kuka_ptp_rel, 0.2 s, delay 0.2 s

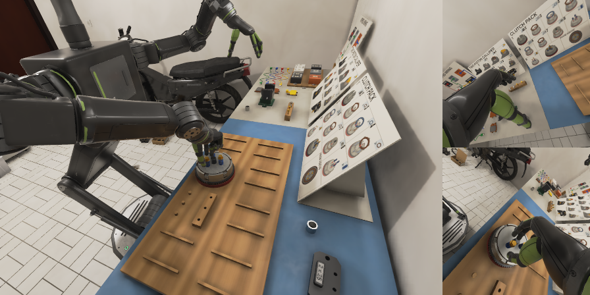R joints 111 44 -124 105 -49 39 127, 436 -110 103, 1 0 -100, 4 100 0, 37, tips 15 21 124, 24 73 125, 6 73 125, -10 41 65, -22 39 60. L joints 91 58 -56 105 73 -97 40, 495 292 317, 0 0 -100, -100 0 0, 96, tips 15 12 123, 21 -106 124, 4 -106 125, -13 -107 122, -28 -104 102. Torso joints 375. Base. Camera 624 -566 505, -23 77 -60, 97 24 -7

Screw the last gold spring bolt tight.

R: PTP_REL {A1 2.86, A2 0.45, A3 1.13, A4 0.22, A5 1.32, A6 2.81, A7 1.22}
R: GRIP(36.8)
R: SET_middle({middle_x -0.5, middle_y -1.1, middle_z -0.1})
R: SET_ring({ring_x 0.0, ring_y -1.0, ring_z 0.6})
